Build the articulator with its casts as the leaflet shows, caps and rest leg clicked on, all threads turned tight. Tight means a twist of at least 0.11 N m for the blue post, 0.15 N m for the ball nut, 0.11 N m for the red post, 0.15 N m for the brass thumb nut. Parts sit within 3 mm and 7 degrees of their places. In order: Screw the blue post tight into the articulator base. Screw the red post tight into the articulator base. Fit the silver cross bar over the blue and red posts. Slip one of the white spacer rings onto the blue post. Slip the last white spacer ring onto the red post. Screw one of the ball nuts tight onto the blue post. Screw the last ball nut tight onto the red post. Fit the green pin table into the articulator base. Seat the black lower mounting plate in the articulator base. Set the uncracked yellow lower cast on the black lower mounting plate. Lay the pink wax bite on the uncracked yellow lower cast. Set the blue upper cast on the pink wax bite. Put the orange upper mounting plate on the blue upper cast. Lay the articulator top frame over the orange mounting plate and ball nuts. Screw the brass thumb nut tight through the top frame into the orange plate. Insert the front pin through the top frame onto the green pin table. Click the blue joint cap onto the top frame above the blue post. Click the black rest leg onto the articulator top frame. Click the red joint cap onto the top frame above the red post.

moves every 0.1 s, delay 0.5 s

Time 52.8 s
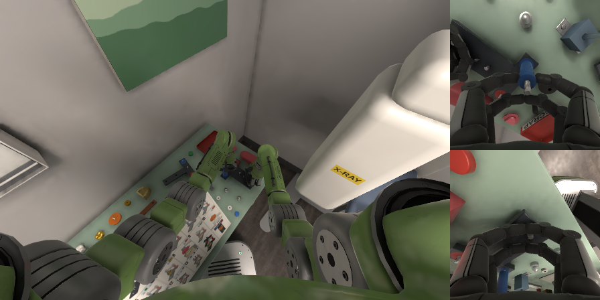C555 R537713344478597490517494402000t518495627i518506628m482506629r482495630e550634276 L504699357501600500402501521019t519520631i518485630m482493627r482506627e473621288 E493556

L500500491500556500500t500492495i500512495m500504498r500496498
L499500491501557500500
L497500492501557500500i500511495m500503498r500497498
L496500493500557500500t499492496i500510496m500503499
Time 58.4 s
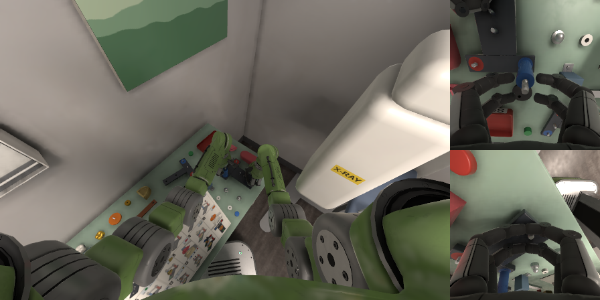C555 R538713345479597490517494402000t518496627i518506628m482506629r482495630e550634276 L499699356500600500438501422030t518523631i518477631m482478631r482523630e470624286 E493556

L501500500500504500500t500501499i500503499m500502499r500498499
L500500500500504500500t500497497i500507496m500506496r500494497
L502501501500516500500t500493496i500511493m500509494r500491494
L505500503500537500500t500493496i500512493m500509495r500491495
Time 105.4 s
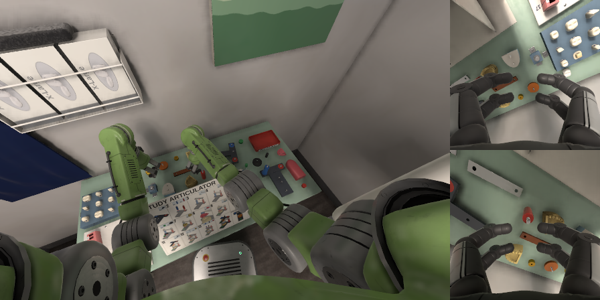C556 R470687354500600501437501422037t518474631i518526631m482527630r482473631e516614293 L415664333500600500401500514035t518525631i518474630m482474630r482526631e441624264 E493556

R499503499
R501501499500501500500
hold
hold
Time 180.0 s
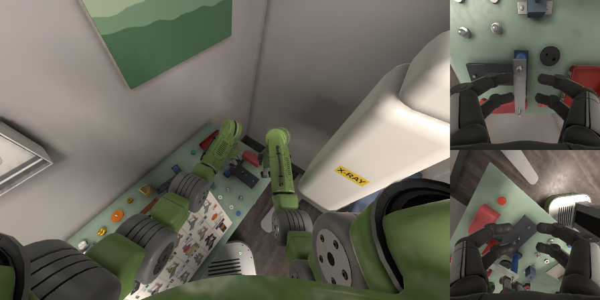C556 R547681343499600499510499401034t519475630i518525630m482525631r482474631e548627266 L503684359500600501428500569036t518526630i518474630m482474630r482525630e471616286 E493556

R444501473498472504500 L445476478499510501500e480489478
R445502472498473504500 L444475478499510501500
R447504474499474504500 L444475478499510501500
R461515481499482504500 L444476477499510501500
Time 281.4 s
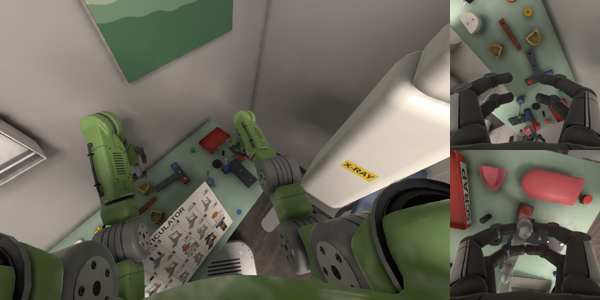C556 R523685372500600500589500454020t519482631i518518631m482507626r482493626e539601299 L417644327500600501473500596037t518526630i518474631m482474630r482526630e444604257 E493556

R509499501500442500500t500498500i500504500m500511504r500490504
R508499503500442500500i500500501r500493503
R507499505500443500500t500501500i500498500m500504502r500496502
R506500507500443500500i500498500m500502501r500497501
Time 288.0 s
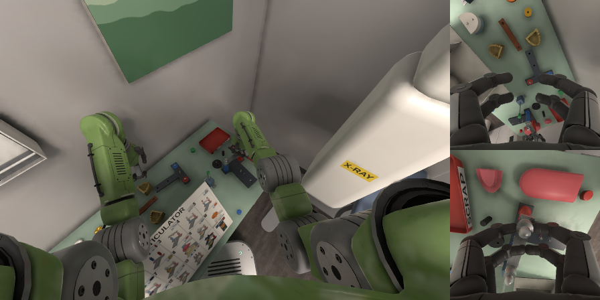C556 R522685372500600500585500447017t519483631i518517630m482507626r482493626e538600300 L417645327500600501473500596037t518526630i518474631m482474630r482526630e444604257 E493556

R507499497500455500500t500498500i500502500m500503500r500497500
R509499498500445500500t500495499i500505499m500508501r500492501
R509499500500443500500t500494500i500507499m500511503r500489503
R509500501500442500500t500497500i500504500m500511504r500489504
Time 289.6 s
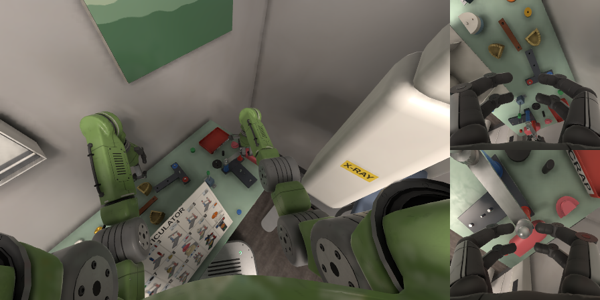C556 R529685377500600500466500594030t518477631i518523630m482522630r482478631e541607302 L417645327500600501473500596037t518526630i518474631m482474630r482526630e444604257 E493556

R491498500501442500500
R491499498501442500500
R492499496500442500500
R493500494500442500500
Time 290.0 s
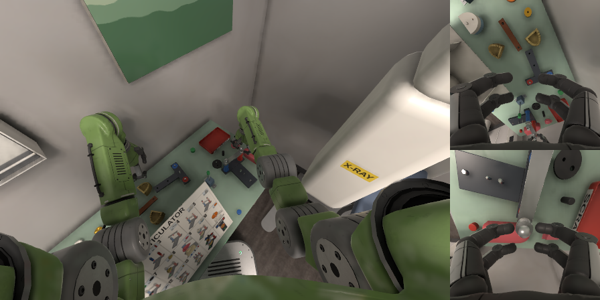C556 R526685380500600499408500539030t518477631i518523630m482522630r482478631e540607305 L417645327500600501473500596037t518526630i518474631m482474630r482526630e444604257 E493556

R494499493500442500500
R495500491500443500500
R497499492500446501500
R499500494500465501500
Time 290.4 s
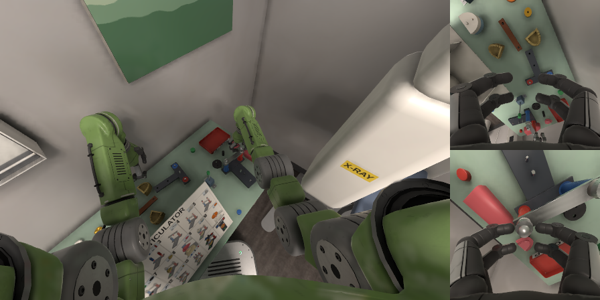C556 R523685380500600500410500457030t518477631i518523630m482522630r482478631e538609305 L417645327500600501473500596037t518526630i518474631m482474630r482526630e444604257 E493556

hold
hold
hold
R501499499500502500500t500506500i500495500m500495500r500505500
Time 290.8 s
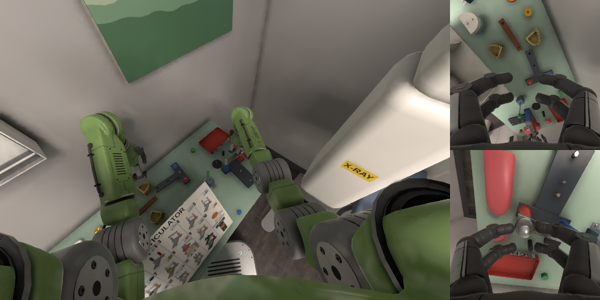C556 R520685377500600500470500405030t518477631i518523630m482522630r482478631e537613302 L417645327500600500473500596037t518526630i518474631m482474630r482526630e444604257 E493556

R501499499500503500500t500511500i500489500m500490500r500510500
R501499500500504500500t500502499i500497499m500497499r500503499
R501499500500505500500t500502497i500495497m500495497r500505497
R501499499501505500500t500505495i500490493m500493495r500507495
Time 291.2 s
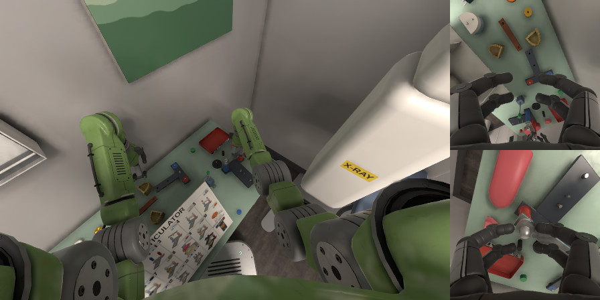C556 R520685377499600500481499402030t518477631i518523630m482522630r482478631e537613302 L417645327500600500473500596037t518526630i518474631m482474630r482526630e444604257 E493556

R501499500501508500500i500489494m500492495r500508495
R502498503500525500500t500508497i500488495m500492497r500508497
R504498505500545500500t500506499i500491498m500498501r500502501
R505498506500555500500t500505499i500493498m500502502r500498502
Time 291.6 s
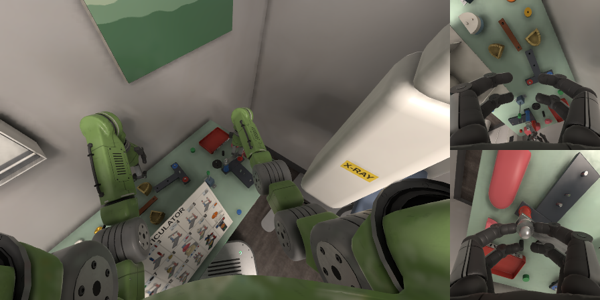C556 R520685377500600499476499403022t518481630i518519630m482516629r482484629e537613302 L417645327500600501473500596037t518526630i518474631m482474630r482526630e444604257 E493556

R507499505500557500500i500491496m500502501r500499501
R508499504500558500500t500506497i500489495m500499500r500501500
R509500502499558500500i500488494m500497499r500503499
R509500500499557500500t500507496i500487493m500496498r500503498
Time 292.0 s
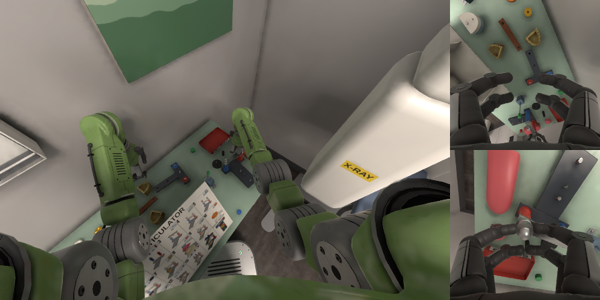C556 R521685378499600500443500418019t518483630i518518630m482508626r482492626e538612303 L417645327500600501473500596037t518526630i518474631m482474630r482526630e444604257 E493556

R509499498500557500500i500488494
R509499496500558499500
R508499495500558500500r500501500
R507499493500557500500
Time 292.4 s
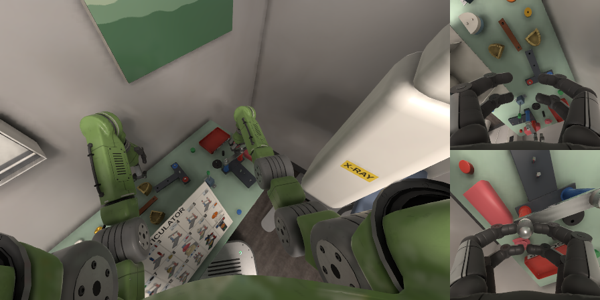C556 R524685380499600500401499487018t518484630i518518630m482508626r482492626e539608306 L417645327500600501473500596037t518526630i518474631m482474630r482526630e444604257 E493556

R506499492500558500500e503501494
R504500491500558500500e502506493
R503499491500558500500e502504493
R501499491500557500500e501499494
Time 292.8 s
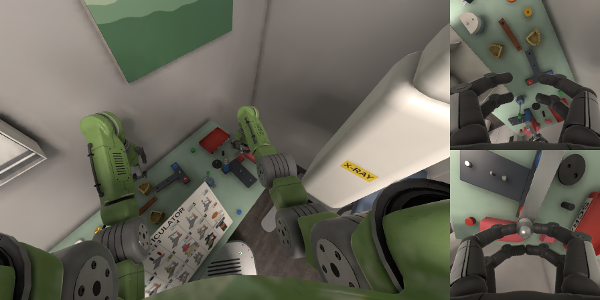C556 R528685379500600500423500564018t518483630i518517630m482507625r482493625e540606305 L417645327500600500473500596037t518526630i518474631m482474630r482526630e444604257 E493556

R499499491500558500500
R497500491500558500500e499503494
R496500492500558500500e499503495
R495499493500558500500
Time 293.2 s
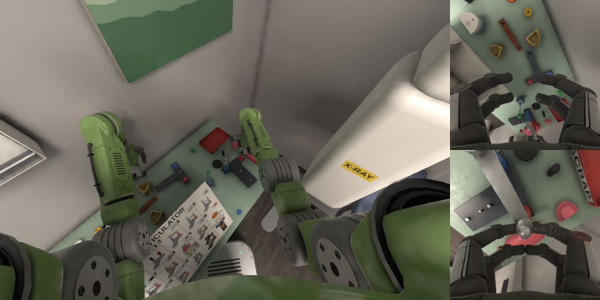C556 R529685376500600500496500600018t518483630i518517630m482507625r482493626e541607301 L417645327500600500473500596037t518526630i518474631m482474630r482526630e444604257 E493556

R493499495500558500500e497501498
R493500497500557500500e497502500
R492499498500558500500e497499502
R492499500500558500500e496498504
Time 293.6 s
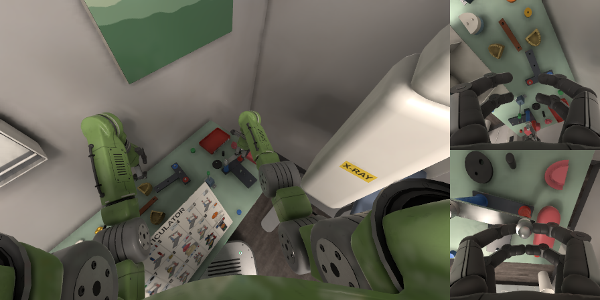C556 R528686373500600500571500570018t518483630i518517630m482507625r482493626e541608298 L417645327500600500473500596037t518526630i518474631m482474630r482526630e444605257 E493556

R493499501500554500500e496498505
R496499501500534501500
R499499500500514501500
R501499499500503500500
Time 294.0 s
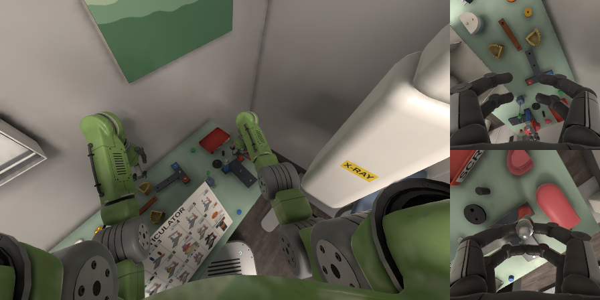C556 R525686372500600500600500495018t518483630i518517630m482507625r482493626e540608297 L417645327500600501473500596037t518526630i518474631m482474630r482526630e444605257 E493556

hold
Rt500506497i500492496m500499500
R501499498500498500500t500502499i500497499
R501499498500497500500t500499500i500501500m500501500r500499500
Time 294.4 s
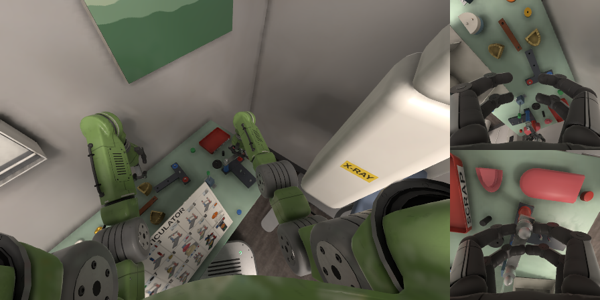C556 R522686372499600500584500446018t518483630i518517630m482507625r482493626e539607298 L417645327500600500473500596037t518526630i518474631m482474630r482526630e444605257 E493556

R501499498500496500500t500499500i500501500
R501499498500493500500t500498500i500502500m500502500r500498500
R503500498500477500500t500498500i500502500m500503500r500497500
R506500497500460500500t500495499i500505500m500508501r500492501
R508499498500451500500t500496500i500506500m500511503r500489503
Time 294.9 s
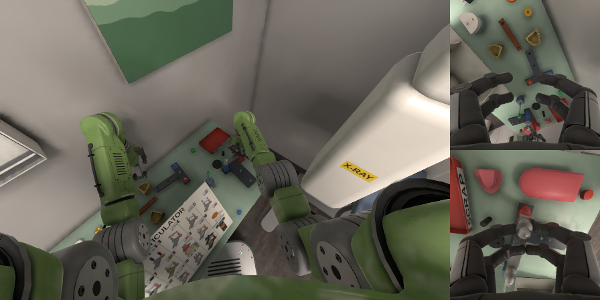C556 R523686372500600500585500447019t518482631i518517630m482507626r482493626e539607298 L417645327500600500473500596037t518526630i518474631m482474630r482526630e444605257 E493556

R508499499500449501500t500498500m500511503r500490503
R508499500500449501500i500501500m500508503r500493503
R508500501500449500500i500499500r500496502
R507500503500449500500r500497501
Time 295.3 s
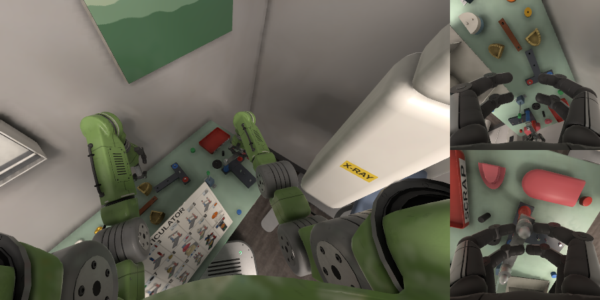C556 R523686372500600500595500469024t518480631i518520630m482509626r482490626e539608298 L417645327500600501473500596037t518526630i518474631m482474630r482526630e444605257 E493556

R506499505501449500500m500501501r500498501
R505499506501449500500
R504499506500449500500
R503499506500449500500
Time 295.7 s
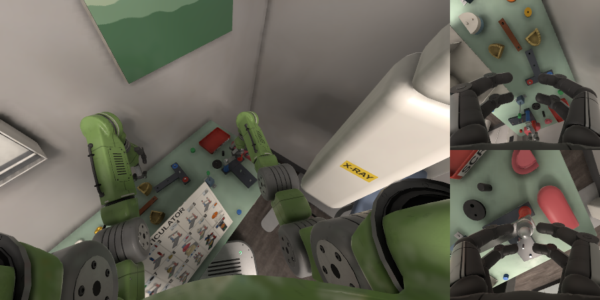C556 R526686372500600500591500541032t518477631i518524630m482521629r482480629e541610297 L417645327500600500473500596037t518526630i518474631m482474630r482526630e444605257 E493556

R501499506500449500500
R500499506500449500500
R498498507500452500500
R499499503500469500500
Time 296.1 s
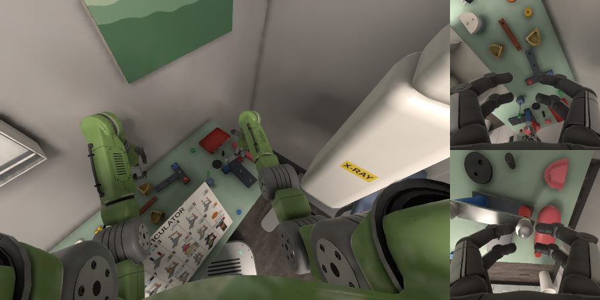C556 R529686374500600500540500592031t518477631i518523630m482522630r482477631e541611299 L417645327500600501473500596037t518526630i518474631m482474630r482526630e444605257 E493556

hold
hold
R500499499
Rt500503500i500498500m500497500r500503500
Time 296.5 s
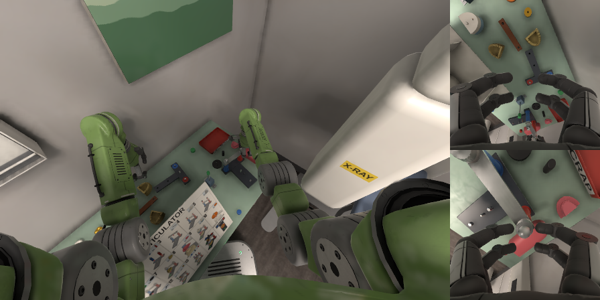C556 R529686377500600500468500595031t518477631i518523630m482523630r482477631e541612302 L417645327500600501473500596037t518526630i518474631m482474630r482526630e444605257 E493556

R501499499500501500500t500506500i500495500m500495500r500505500
R501499498500502501500r500505500
R501499497500503501500i500496500m500495500r500505500
R501500498500503500500t501497500i500498500m500495500r500505500
